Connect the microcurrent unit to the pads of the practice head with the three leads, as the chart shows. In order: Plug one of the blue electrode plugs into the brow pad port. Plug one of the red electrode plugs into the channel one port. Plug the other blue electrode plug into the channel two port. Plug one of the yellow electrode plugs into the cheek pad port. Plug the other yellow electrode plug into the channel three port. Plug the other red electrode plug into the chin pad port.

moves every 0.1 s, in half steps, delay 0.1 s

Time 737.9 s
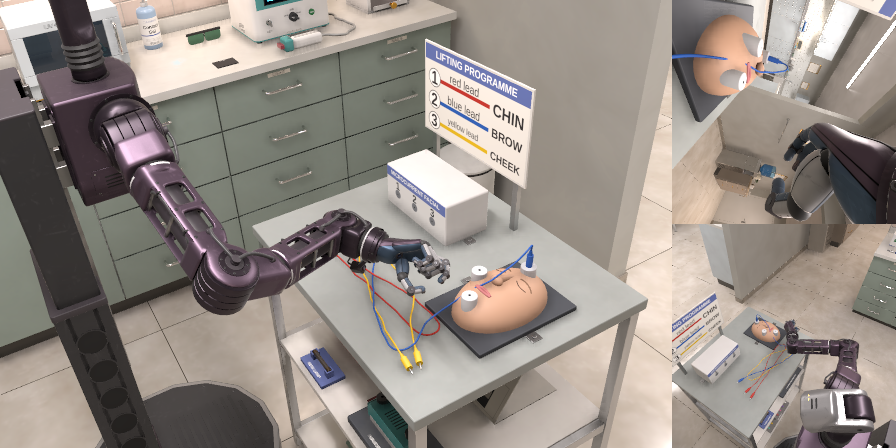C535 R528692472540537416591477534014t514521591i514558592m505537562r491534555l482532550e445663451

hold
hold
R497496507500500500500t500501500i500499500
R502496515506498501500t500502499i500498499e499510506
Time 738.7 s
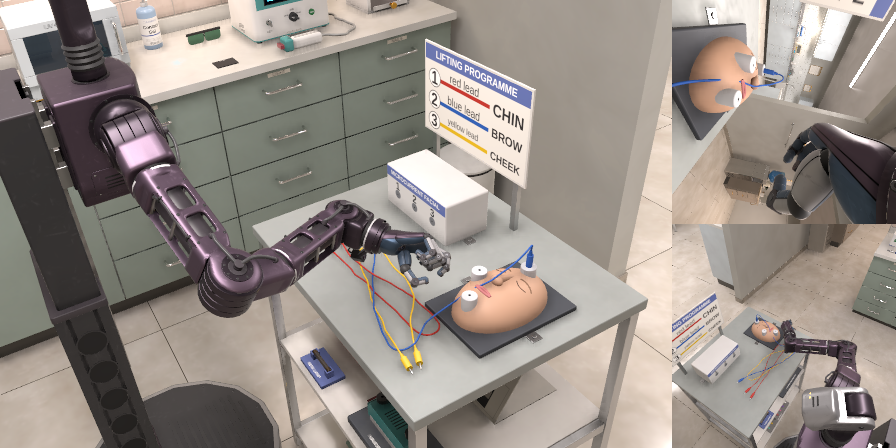C535 R530693482541553426591477535010t514524590i515555591m505536562r491534555l482533550e447667455

R495518600547488518500
R488524603548488519500
R478526602548488519500
R471528599545490519500
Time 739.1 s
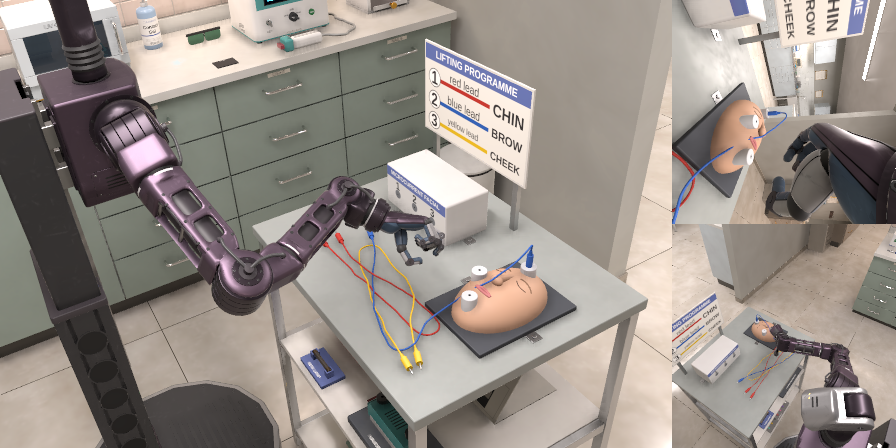C535 R528697500539575447591478535012t514522591i514557592m505537562r491534556l482533550e449673461

R464528599546492520500
R458530598545494521500
R453532597545494521500
R447534591543494522500e485532529
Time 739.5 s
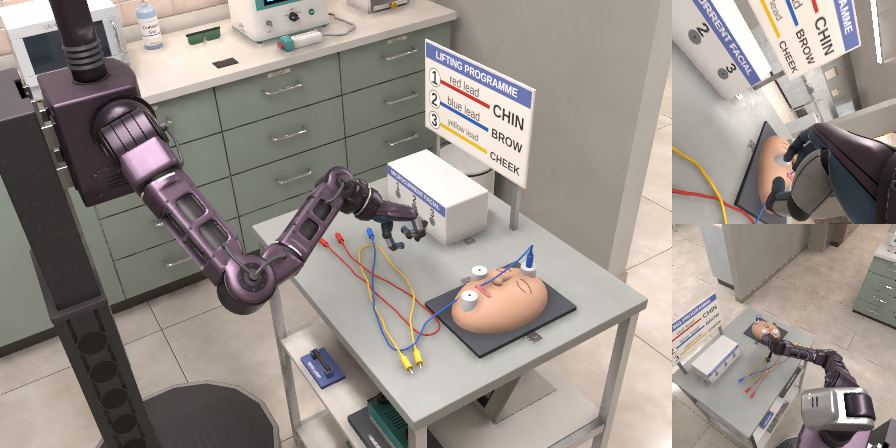C535 R521704521529593475592480533012t514522591i514557592m505537562r491534556l482533550e448680469

R441536590544494524500
R436536586541496524500
R432538584539496525500
R427540580538496526500
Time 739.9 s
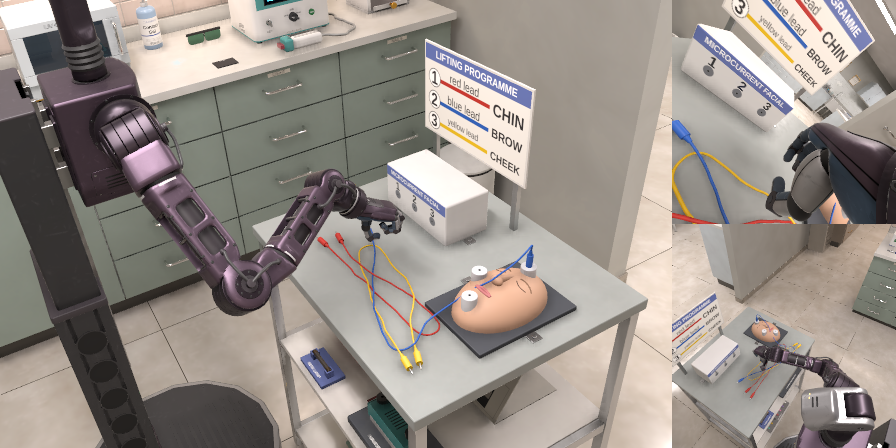C535 R506713542511599508594487531012t514522591i514557592m505537562r491534556l482533550e443690477

R425542576538496526500
R425544569538498526500
R432544560535498525500
R449538542526498522500
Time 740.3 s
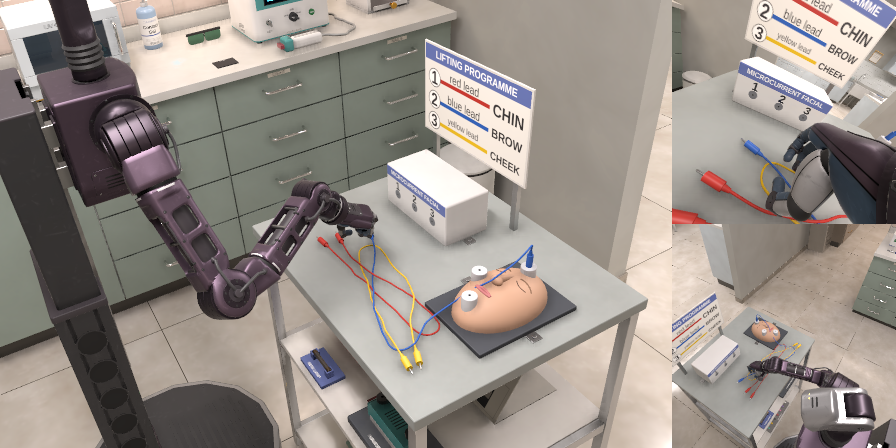C535 R491721557493594533595496530012t514522591i514557592m505537562r491534556l482533550e433697481

R468532525516498514500
R485518510
R493506504
R498500501500500500500
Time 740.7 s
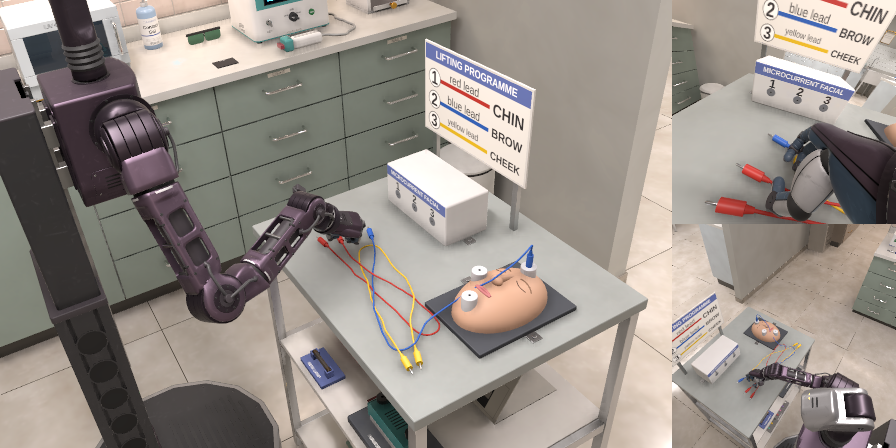C535 R487725560487591540595500531012t514522591i514557592m505537562r491534556l482533550e430699482

hold
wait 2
R496500509
R493502519
R489510531500498500500
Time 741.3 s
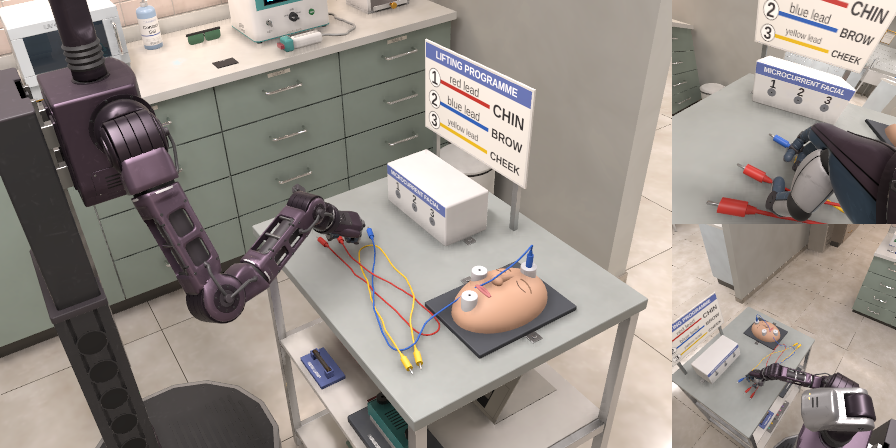C535 R487725561487591540595500531012t514522591i514557592m505537562r491534556l482533550e430699484

R485520536
R487532535
R490538525
R494534516
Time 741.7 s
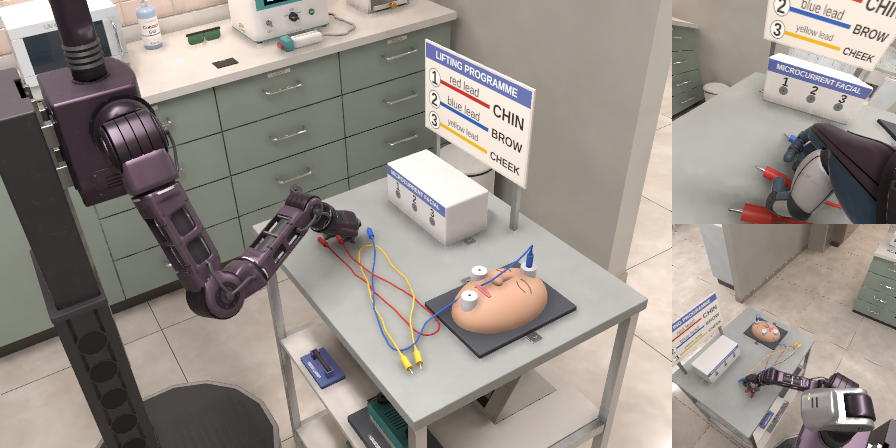C535 R484730567487591540595500532012t514522591i514557592m505537562r491534556l482533550e429701488

R497526507t500505500i500495500
hold
R496508500i500495500
Rt500498500i501495500
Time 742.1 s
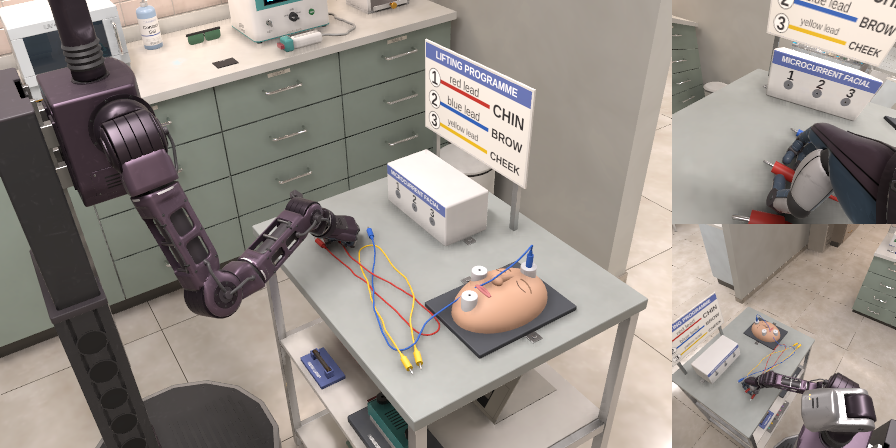C535 R484734568487591540595500532007t515525591i515553592m505537561r491534556l482533550e427702490

Ri501495500
R498506501i501495500
Ri500495500
Ri500495500
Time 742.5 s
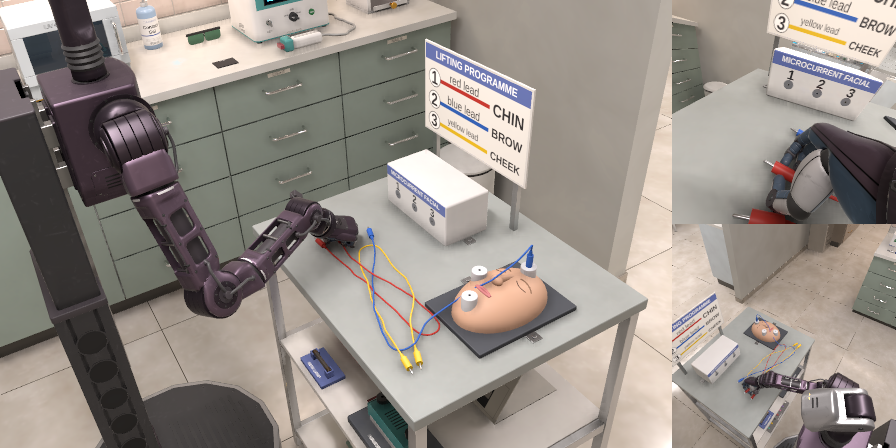C535 R484734568487591540595500532006t515523590i516548592m505537560r491534556l482533550e427702490

Rt500506498i501494497m500500501r500500499l500500499
Rt501514494i503490492m500500499r500500497l500500498
Rt502519490i504486488m500500497l501500498
Rt501517491l501500498
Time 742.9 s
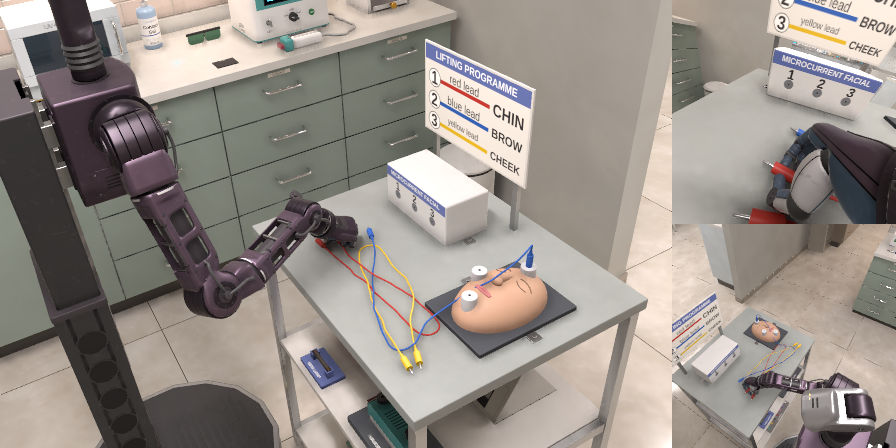C535 R484734568487591540595500532003t515525590i516545591m506537560r491534554l482533549e427702490

Rt501518491i503485490m500500498r500500498l501500498
Rm500500498r500500498
Rm500500497r500500498l500500498
hold
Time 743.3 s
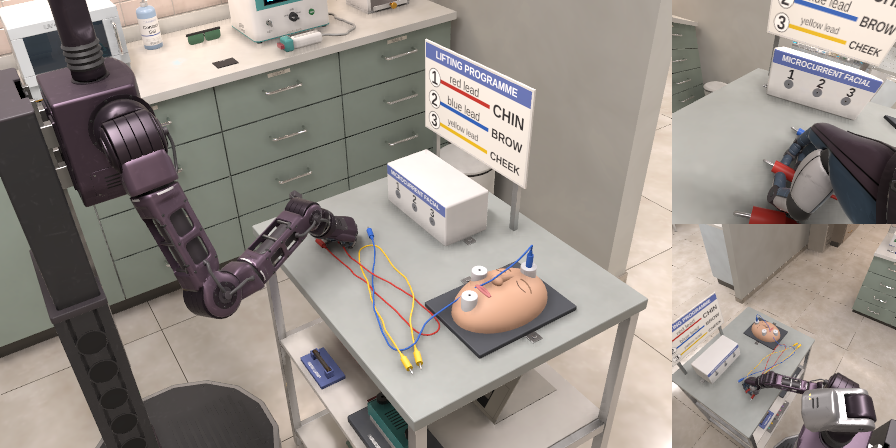C535 R484734568487591540595500532002t516527590i516545591m506537557r492534552l483533547e427702490

Rm500500498r500500498l500500498
hold
R501498502501502502500i503484489m500501498r500501498l500501498
R503486505502506503500
R506476510504518510500
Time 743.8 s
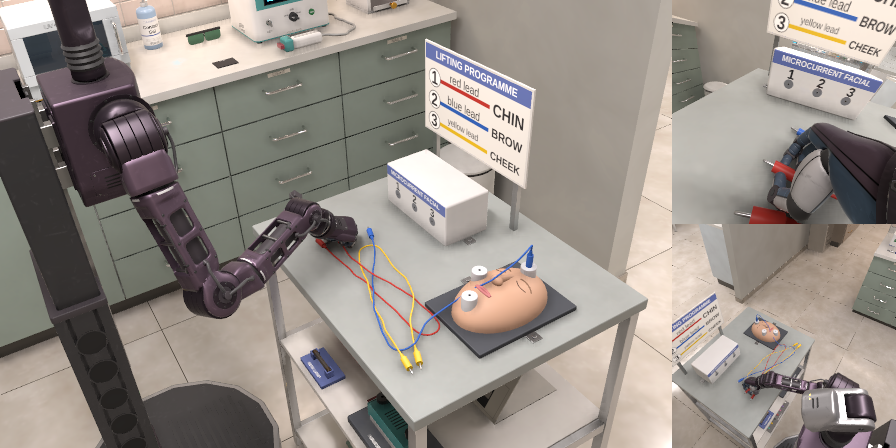C535 R484734568487591540595500531002t515527590i516545591m506537554r492534549l482533544e427702490

R512470516506532517500t501513494i502487492m500500499r500501498l500501499
R517474523508542523500t501508496i502491495
R522480526510548527500t501507497i501492496e503508564
R523486528508552528500t501508496i502491494r500501499e519498552
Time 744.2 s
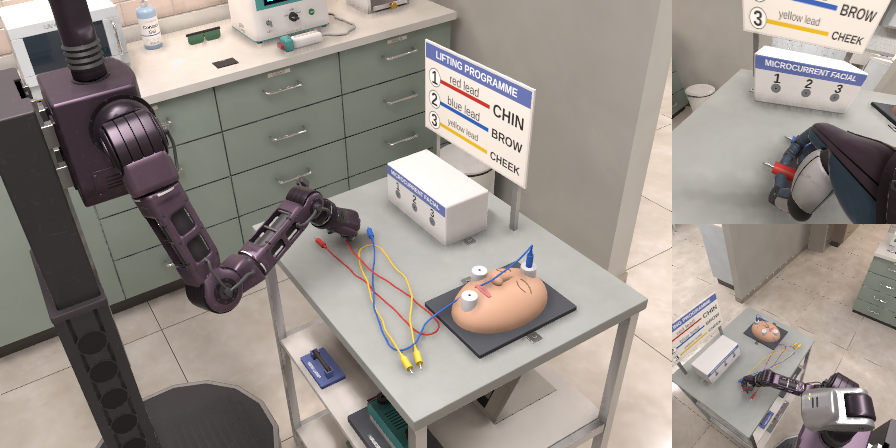C535 R486729571485587547599510513003t514527590i515546592m506538553r492535547l482535543e426704497

R524490527508554528500t501507497i502491495e533490541
R526492529508552528500t501509495i502489493e539486539
R525496532511552529500t502511495i502488492e549480533
R528496537511552529500t502510496i501489493e584460505
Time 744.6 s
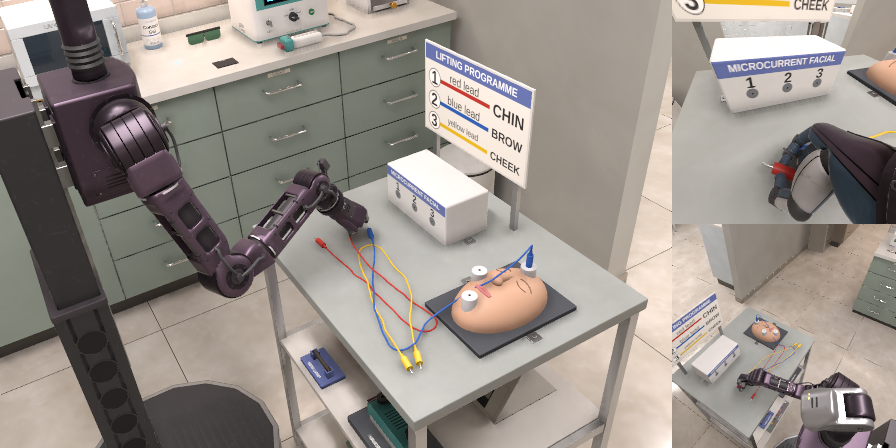C535 R492727577488581557593529479003t514526590i517546592m506538552r492536547l482535543e432703507

R529498534510552527500t502511495i501488492e609438489
R533500529508552528500t502513494i503487491e606430499
R534500528509552530500t502515493i503485490e580438520
R535500532508550528500t503516491i503484488e556452540
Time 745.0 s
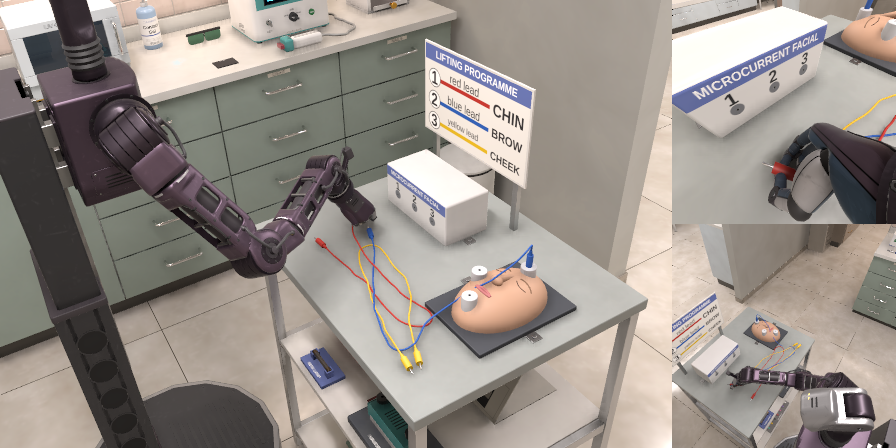C535 R498726584495575566573548451003t514527590i516546592m506538552r492536547l482535543e450692508

R536500534510548527500t503517491i504483488e541458550
R535500532507540522500e533462548
R531500526504528514500e526466538
R520500516503514508500e518476524
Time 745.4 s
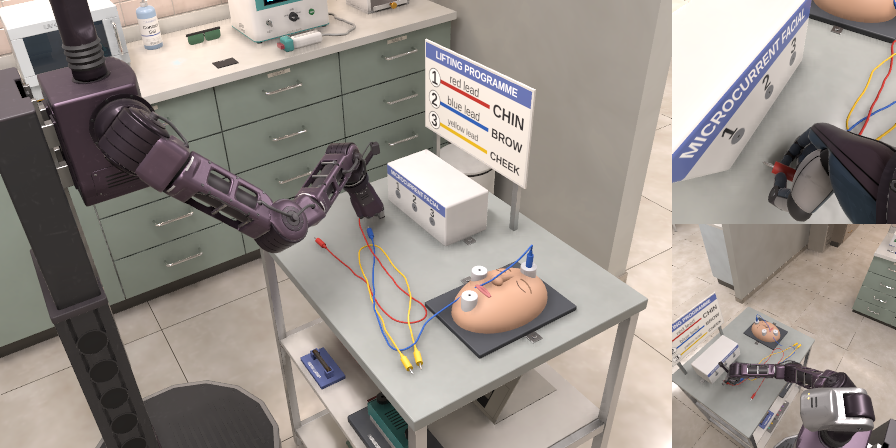C535 R507727591505570571541563434003t515527590i516546592m506538552r492536547l482535543e460682518

R510498508t502515492i503485489
Rt502510495i503489493
Rt502507497i502492495
R496498500
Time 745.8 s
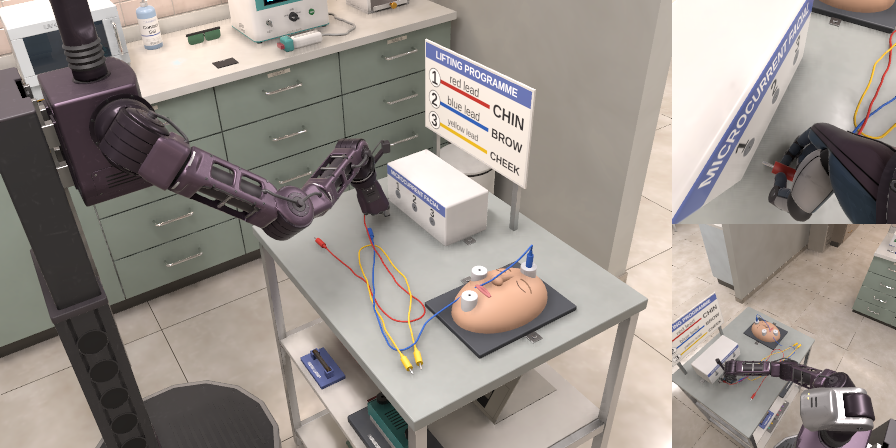C535 R509727593506570571537565433003t515527590i516546592m506538552r492536547l482535543e461680520

Rt501507497
Ri498491494
hold
hold
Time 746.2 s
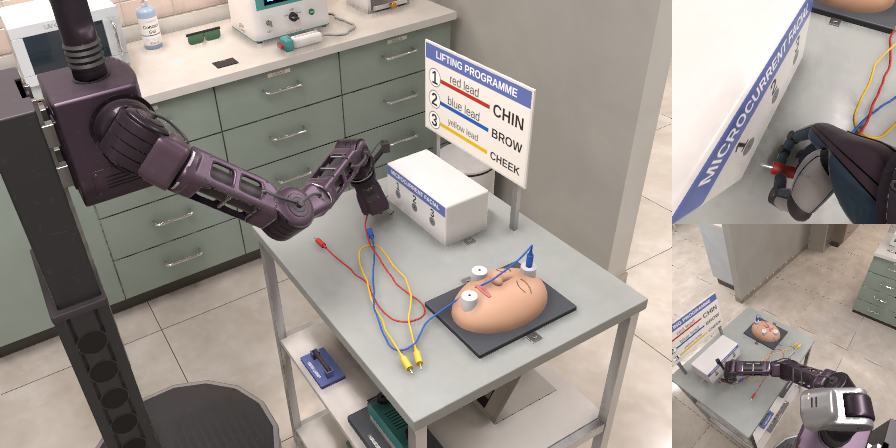C535 R509727593506570571537565434003t514527590i521545592m506538552r492536547l482535543e461680520

hold
Rt504507497i496491494
hold
R498498501498502501500
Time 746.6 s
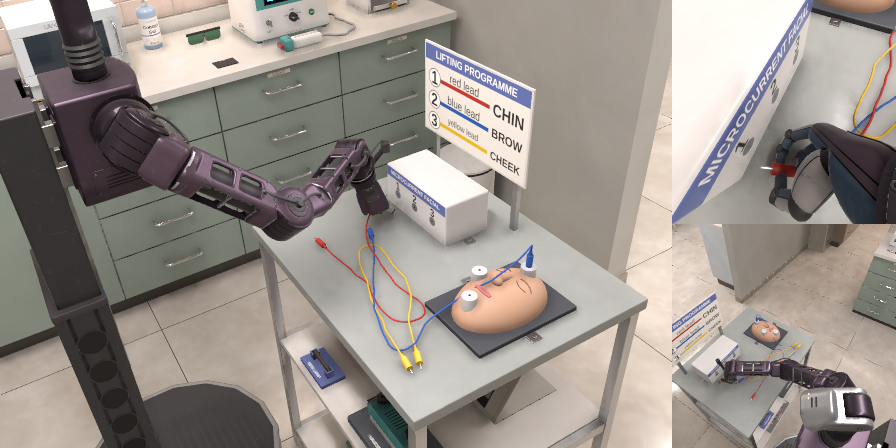C535 R509727593506570571537565434003t514527590i520545592m506538552r492536547l482535543e461680520

R501496497496508505500i502492496e509490506
R503492498495514510500e515478512
R508492497491518515500e525462520
R508490502490522518500e530448528
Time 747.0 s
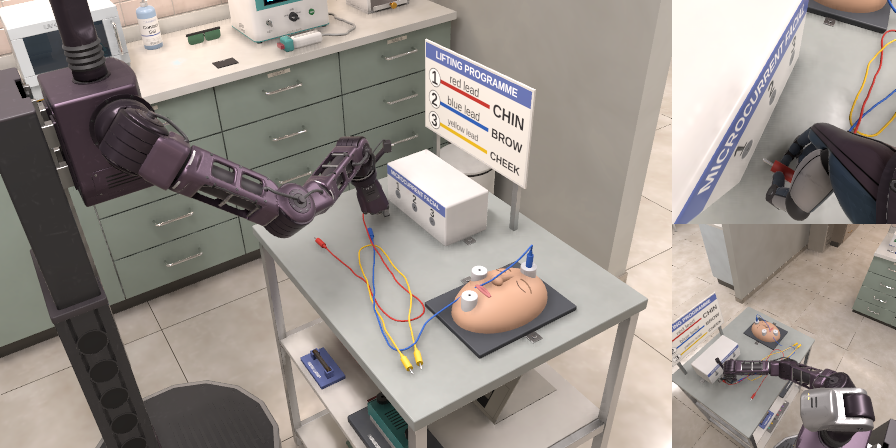C535 R510726592507572569529565430003t517526590i517546592m506538552r492536547l482535543e464676522

R511490502489524519500t501509496i501490493e530442536
R509490504490522518500t500510495i501488492e522446538
R508492505491516515500t501512494i502487491e512458537
R503494505494512509500i502488492e505472530
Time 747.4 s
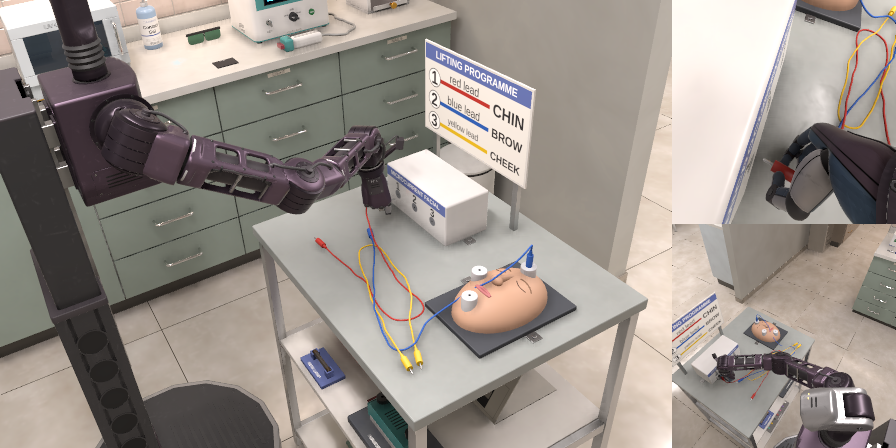C535 R512725592508577563510562422003t517526590i516546592m506538552r492536547l482535543e469666529

R499496503t500507497i501492495
R498496501498502501500
hold
hold
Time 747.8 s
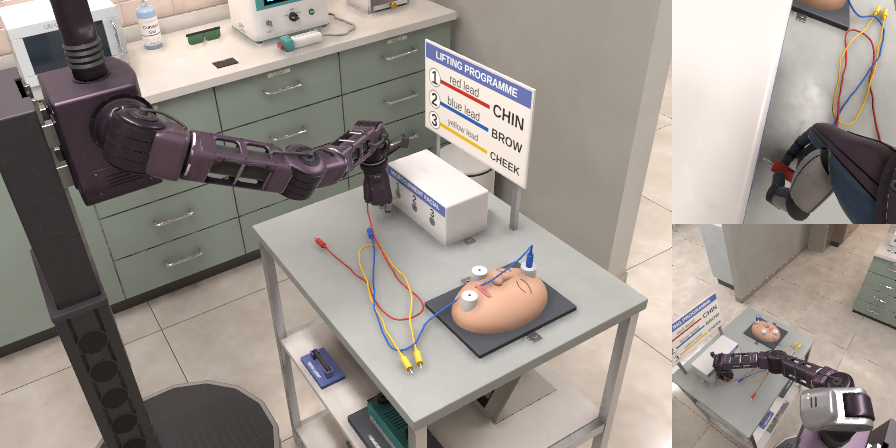C535 R513724593508579561505561421003t517526590i515546592m506538552r492536547l482535543e469664531

hold
hold
hold
R494500499
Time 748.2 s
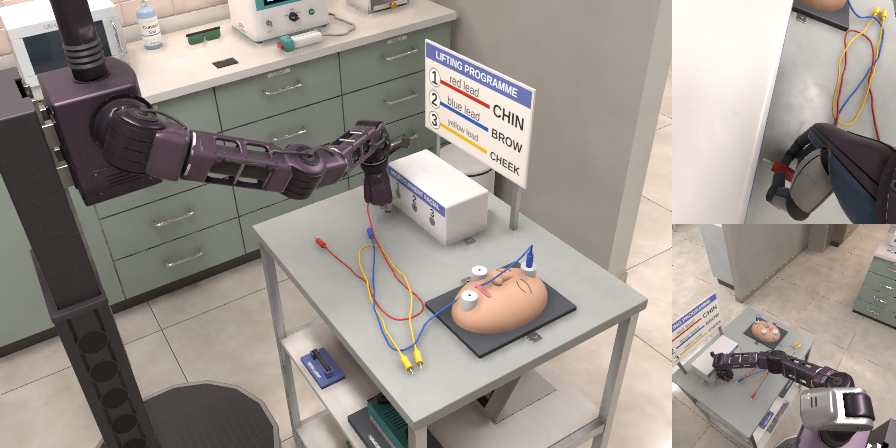C535 R513724593508579561505560420003t517526590i515546592m506538552r492536547l482535543e469664531

hold
hold
R498498501
hold
hold
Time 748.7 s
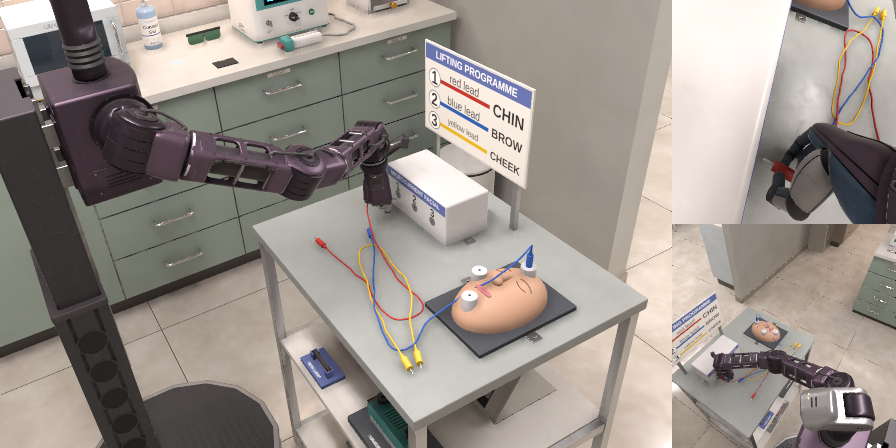C535 R513724592508579561505560420003t517526590i515546592m506538552r492536547l482535543e469664531

R497498502502496496500
R497496502503490493500
R496498500505484490500e512496474
R496498500509480487500
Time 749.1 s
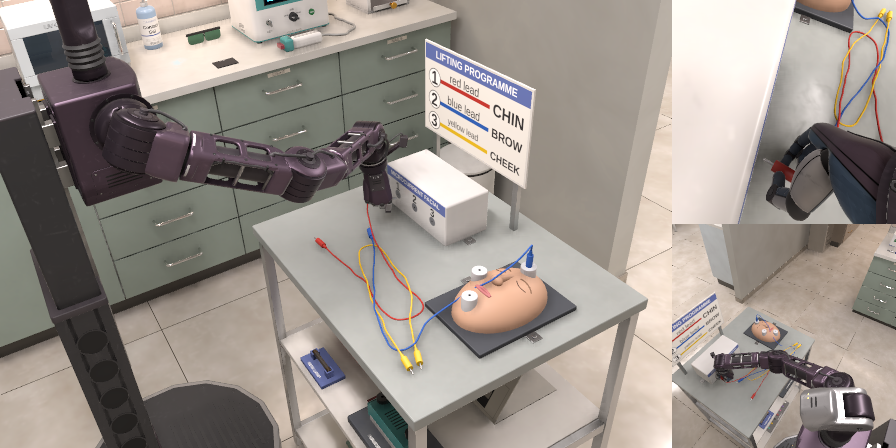C535 R512724593508578562510561422003t517526590i516546592m506538552r492536547l482535543e469665530

R497498499509478485500t499508497i502490493
R500498500509476485500t499507498i502490494
R500500500507476486500
R503502501507476486500i501491494
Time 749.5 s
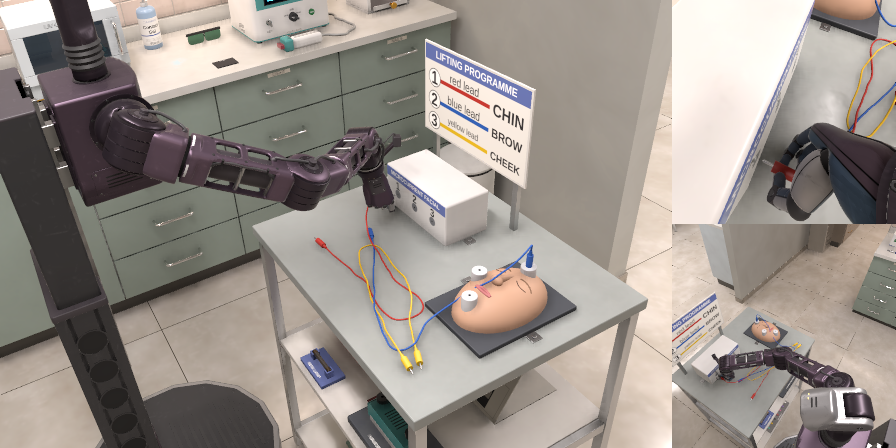C535 R512724593505573568528564428003t515526590i517546592m506538552r492536547l482535543e471665523

R503500501507480486500
R503500501506486491500
R500500500504492495500
hold
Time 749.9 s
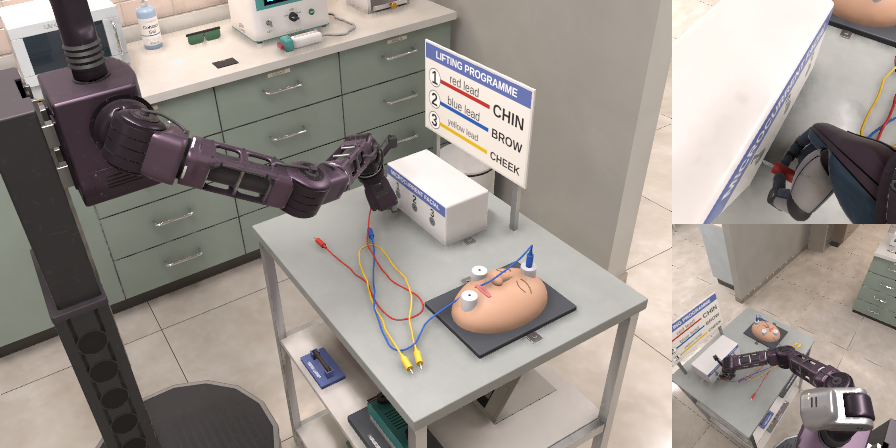C535 R513724593502570571542564436004t515526591i516546591m506538552r492536547l482535543e471666519

hold
hold
R498498501498504501500
R500496500495510508500
R501496502495512508500
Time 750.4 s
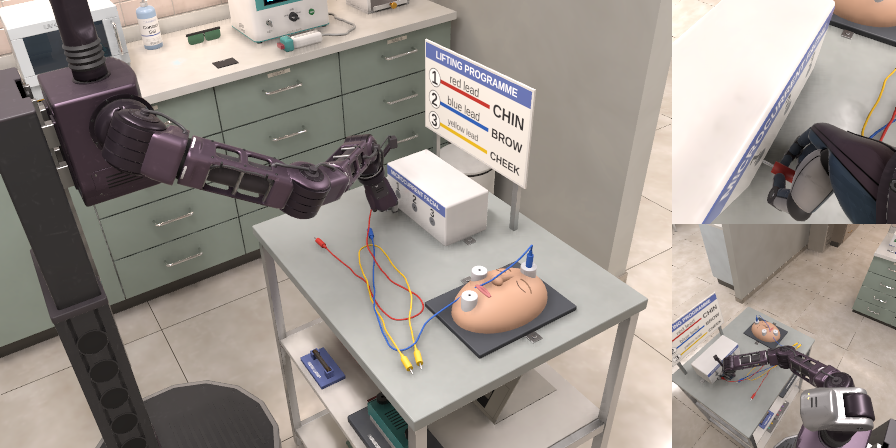C535 R513724593502570571541564435004t515526591i516546591m506538552r492536547l482535543e471666518

R502498503496508505500
R502500503
R504498502
R504498502
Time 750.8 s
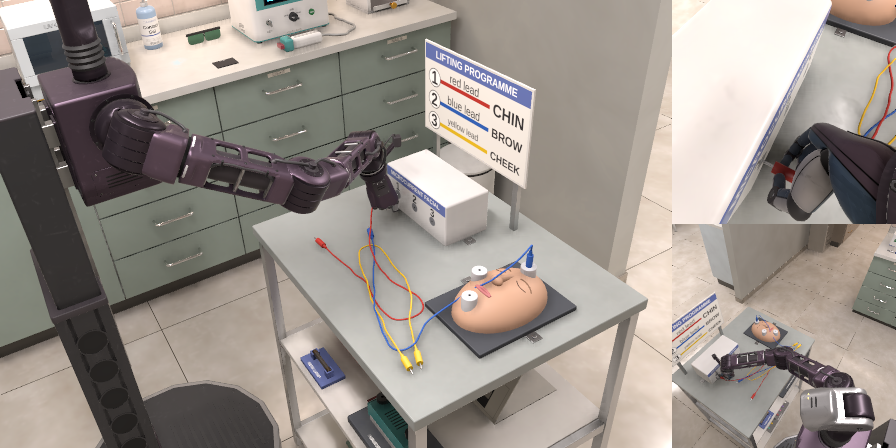C535 R514724593503572569535564432004t515526591i516546591m506538552r492536547l482535543e471666521

R503498505t501508496i502492496
R503498505498502501500
R503498505499504503500
R504496507t501510495i498490493
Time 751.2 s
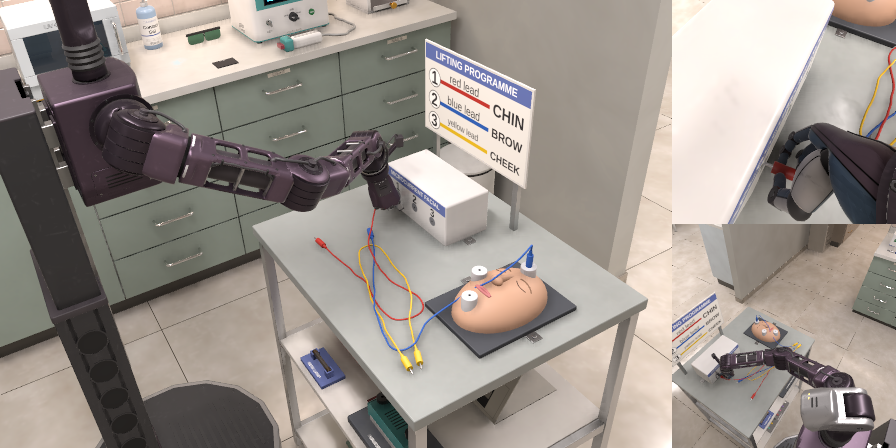C535 R515725593503573569534564431003t515526590i520546592m506538552r492536547l482535543e471665523

R505494508498502501500t502511495i498488492
R504494510498502501500t503513494i499486490
R503496508t504514493i501485490
Rt504516492i503484489
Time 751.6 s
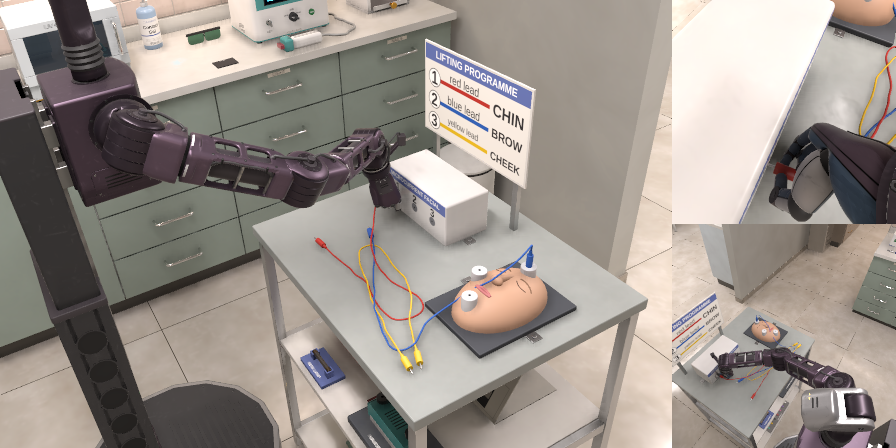C535 R516724594504573568532564430003t514527590i516546591m506538552r492536547l482535543e470665525

Rt504517491i504483488
hold
hold
R502498503498502501500
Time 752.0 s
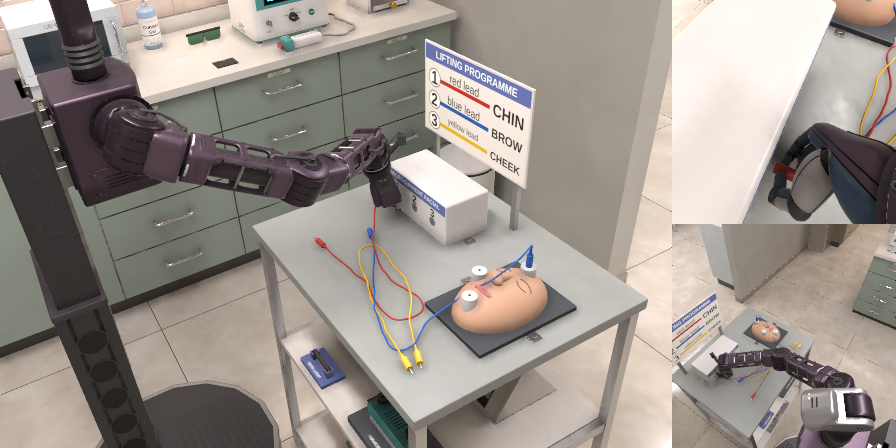C535 R516724594504573568532564430003t515527590i516546591m506538552r492536547l482535543e470665526

R504498507499504503500
R507498507499506503500
R508498509498506504500
R511498510498504504500
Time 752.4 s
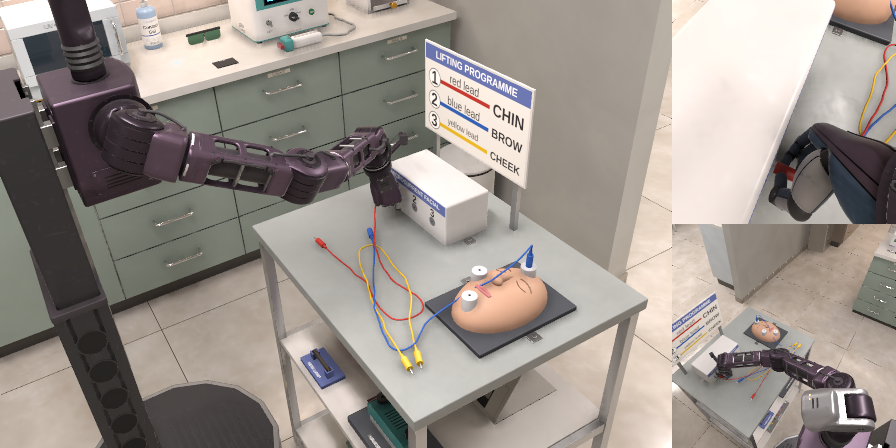C535 R517724595504574568529564429002t514527590i516546591m506538552r492536547l482535543e470664527

R512498511498504504500
R513498513499504503500
R513498513499506503500
R513498513498506504500
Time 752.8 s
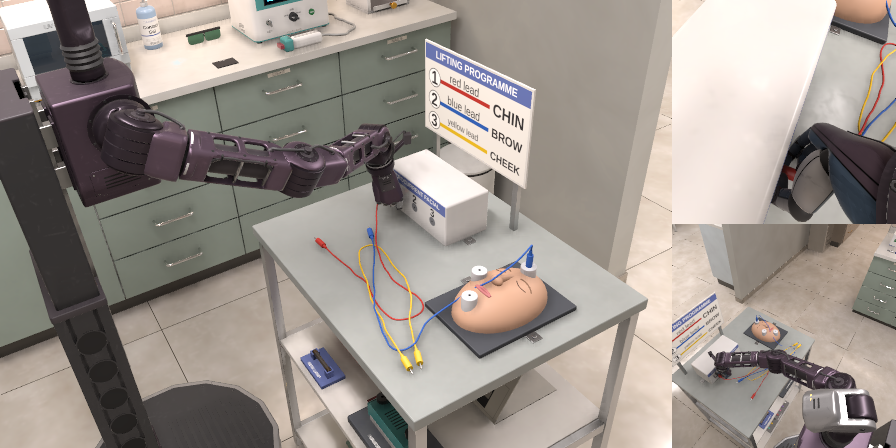C535 R518724596504574567525564427002t513527589i516546592m506538552r492536547l482535543e469663532

R512496511
R512498511498502501500t504516492
R512498511
hold
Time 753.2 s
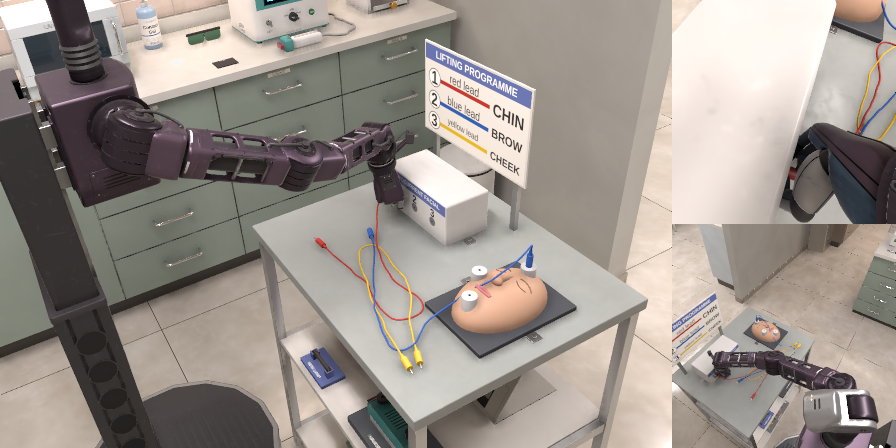C535 R518724596505575565521563426001t510528589i516546592m506538552r492536547l482535543e468662535

hold
hold
R502498506
R494498502t505512495i503486492
R494498502t502504499i501495498
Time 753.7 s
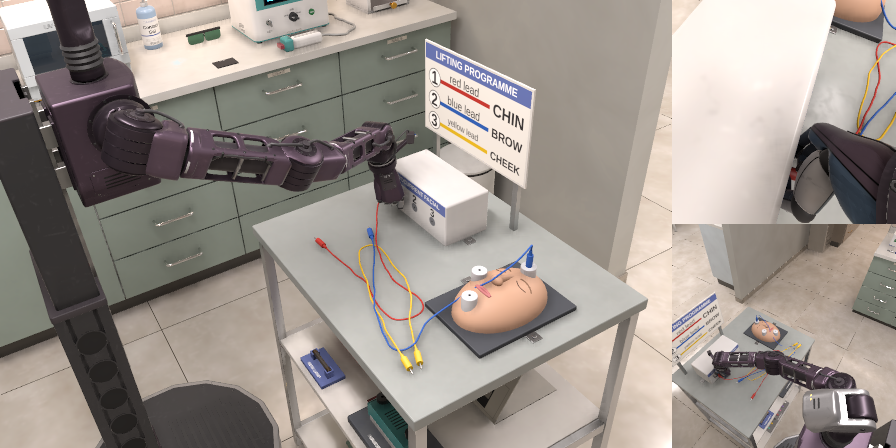C535 R518724596505575565521563426001t510528589i515546592m506538552r492536547l482535543e469662534

Rt499499500i500501500
Rt499497500i500503499
Rt499495500i499504499
Rt502493502i499507499m500499504r500499503l500499503
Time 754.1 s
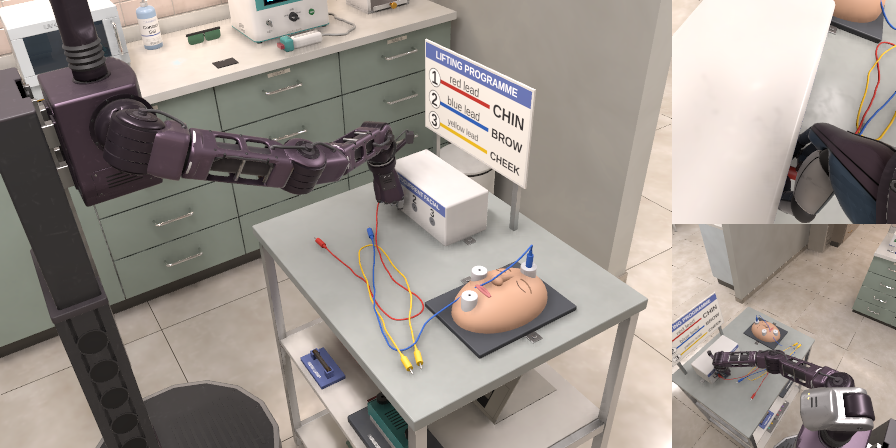C535 R518724596505575565521563426005t509526589i515550592m506538552r492536547l482535543e469662533

Rt504498501i499507499m500499505
Rt504501501i499504500m500500506r500498506l501498505
Rt503500500i500503500r500499503l500500503
R498494497m499501504l500500503
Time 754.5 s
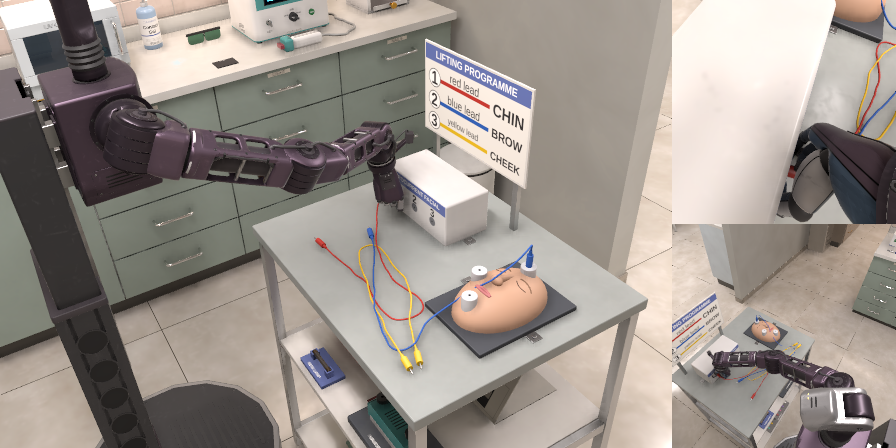C535 R518724596505575565521563426011t513523590i514557591m506537558r492534552l482533547e469662533

R500492496t502498500m499500504r500500502
R500492496t501498500m500499505l501499502
Rm500499502l500500501
Rr500500502l500500501
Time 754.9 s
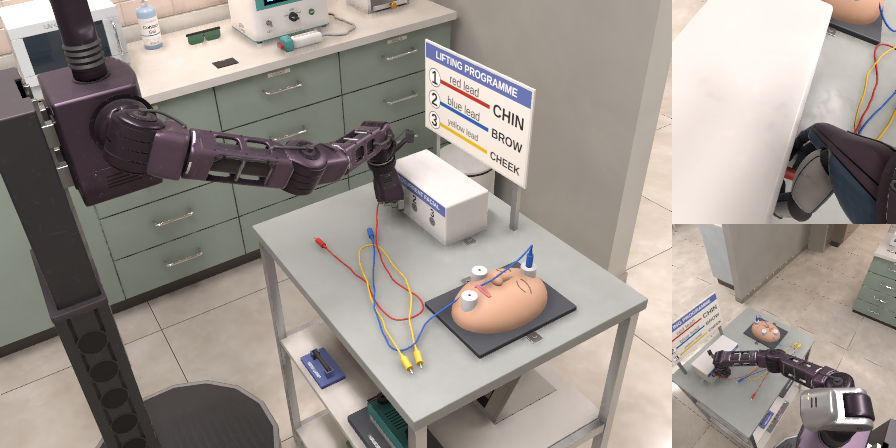C535 R518723595505575565522563426014t514521590i515558591m505537563r492534554l482533549e470662532

Rt501499501
hold
R498494494499498498500t501501500i500498500
R499484484498494497500t501505498i501495498m500500498r500500499l501500499
R496476472497484492500t501509497i501491497m500500497r500500497l501500498e519492448
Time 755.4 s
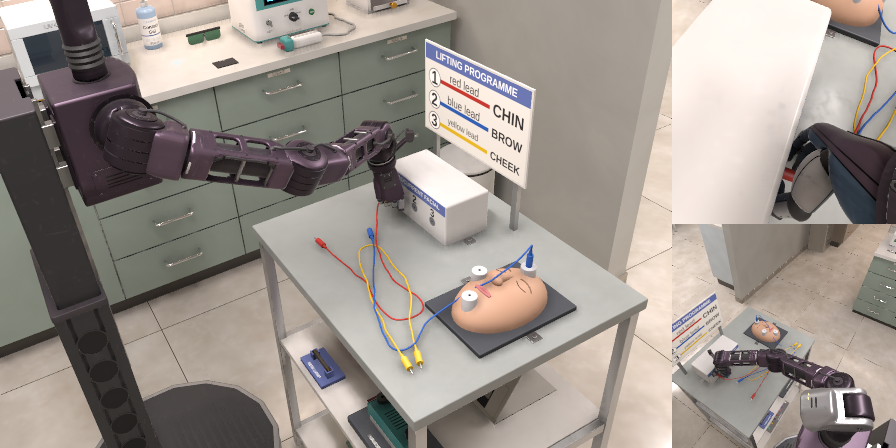C535 R518722594504576565524562426012t514522590i515556591m505536562r492534555l482533550e470662530

R492474462496470483500t500500501i500501501m500500501r500500501l500499500e524490426
R485476455494458475500i499504502m500500502r500500501e525482413
R480482451492450472500l500500501e519482412
R476488451492448472500t500498500e513484416
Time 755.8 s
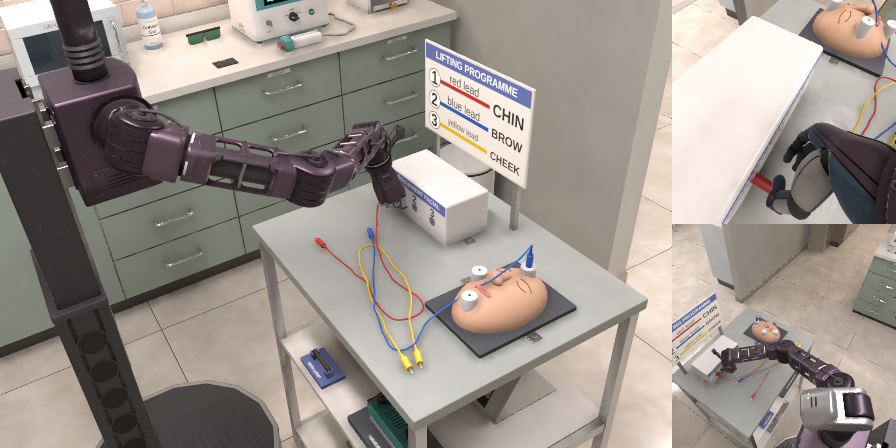C535 R516717585499578562551554433011t514523591i514556592m505536563r492534555l482532550e475659514

R475494454492448472500
R476496456492448472500
R478500457492448472500
R476502458492446472500
